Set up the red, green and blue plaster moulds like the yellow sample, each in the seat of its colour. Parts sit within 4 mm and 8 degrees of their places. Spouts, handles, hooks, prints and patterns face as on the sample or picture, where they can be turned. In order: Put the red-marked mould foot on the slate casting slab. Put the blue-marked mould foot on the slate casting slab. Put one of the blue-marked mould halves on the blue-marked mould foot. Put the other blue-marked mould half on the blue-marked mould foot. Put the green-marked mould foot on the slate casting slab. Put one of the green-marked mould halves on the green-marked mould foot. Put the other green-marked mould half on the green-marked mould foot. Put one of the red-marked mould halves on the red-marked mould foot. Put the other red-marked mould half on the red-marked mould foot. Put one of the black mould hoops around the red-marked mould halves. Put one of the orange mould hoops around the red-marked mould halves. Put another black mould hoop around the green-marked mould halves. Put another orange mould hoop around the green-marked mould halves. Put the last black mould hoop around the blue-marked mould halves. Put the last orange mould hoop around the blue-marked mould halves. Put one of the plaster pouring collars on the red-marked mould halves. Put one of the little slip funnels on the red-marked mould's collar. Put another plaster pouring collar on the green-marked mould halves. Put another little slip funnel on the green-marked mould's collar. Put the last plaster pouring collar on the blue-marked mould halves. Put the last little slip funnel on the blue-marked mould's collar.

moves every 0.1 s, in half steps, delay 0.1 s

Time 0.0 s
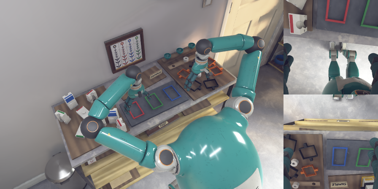C550 R559716447500600500416500446126t500425646i512574647m488574647e628677468 L478726421500600500585500553126t500575645i512426647m488426647e435682362

hold
B500502497
B501507489
B503514478
B505520468
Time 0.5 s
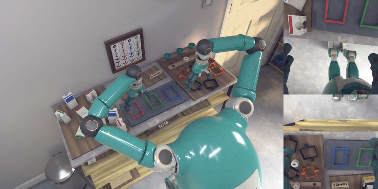C550 R560716446500600500415500448126t500425646i512574647m488574647e628677466 L478726422500600500586500551126t500575645i512426647m488426647e434682363

B507526460
B508530453
B508533449
B509534447
